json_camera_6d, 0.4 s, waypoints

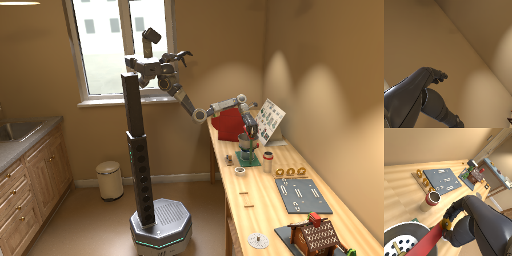R 391 44 1800, 4 93 37, 42 32 -85, 19, tips 10 29 124, 21 63 125, 6 63 125, -10 43 56, -22 41 51. L -30 -604 2464, 59 39 71, -45 89 -11, 96, tips 15 12 123, 21 -106 124, 4 -106 125, -13 -107 122, -28 -104 102. Base. Camera 942, -4 -93 -37
{"right": {"position": [0.391, 0.044, 1.800], "rotation": [0.905, -0.192, 0.380, 0.424, 0.319, -0.847], "gripper": 0.019, "thumb": [0.010, 0.029, 0.124], "index": [0.021, 0.063, 0.125], "middle": [0.006, 0.063, 0.125], "ring": [-0.010, 0.043, 0.056], "little": [-0.022, 0.041, 0.051]}, "left": {"position": [-0.030, -0.604, 2.464], "rotation": [0.671, 0.249, -0.699, -0.447, 0.887, -0.113], "gripper": 0.096, "thumb": [0.015, 0.012, 0.123], "index": [0.021, -0.106, 0.124], "middle": [0.004, -0.106, 0.125], "ring": [-0.013, -0.107, 0.122], "little": [-0.028, -0.104, 0.102]}, "base": [0.000, 0.000, 0.000]}

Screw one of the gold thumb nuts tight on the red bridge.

{"right": {"position": [0.395, 0.043, 1.802], "rotation": [0.946, -0.155, 0.285, 0.322, 0.338, -0.884], "gripper": 0.004, "thumb": [0.027, 0.069, 0.103], "index": [0.021, 0.043, 0.116], "middle": [0.005, 0.044, 0.115], "ring": [-0.010, 0.043, 0.056], "little": [-0.021, 0.040, 0.053]}, "left": {"position": [-0.029, -0.604, 2.464], "rotation": [0.669, 0.250, -0.700, -0.449, 0.886, -0.112], "gripper": 0.096, "thumb": [0.015, 0.012, 0.123], "index": [0.021, -0.106, 0.124], "middle": [0.004, -0.106, 0.125], "ring": [-0.013, -0.107, 0.122], "little": [-0.028, -0.104, 0.102]}, "base": [0.000, -0.001, 0.000]}
